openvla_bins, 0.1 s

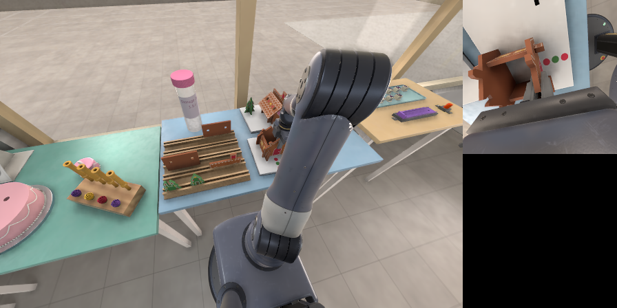R 225 -42 731, 1 60 80, 20 78 -59, 8. Base. Head -14 53. Camera 668, 0 -60 -80

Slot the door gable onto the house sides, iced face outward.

128 129 130 128 128 128 12 128 128 128 128 128
